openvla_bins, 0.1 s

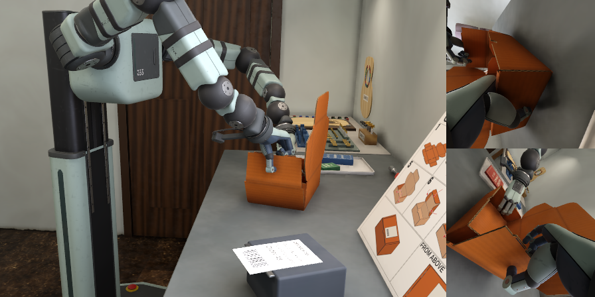R 135 43 999, 32 90 28, 57 -42 71, 30, tips 12 10 91, 13 69 91, 5 36 62, -8 34 56. L 204 76 1209, 45 89 7, 30 -23 93, 3, tips 12 -31 102, 20 -46 103, 4 -48 103, -10 -50 101. Base. Camera 390, 1 -97 -25

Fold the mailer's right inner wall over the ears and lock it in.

128 129 126 128 128 128 96 128 128 128 128 128 128 128 128 128 128 128 128 128 128 128 128 128 128 2 128 128 128 128 128 128 128 128 128 128 128 128 128 128 128
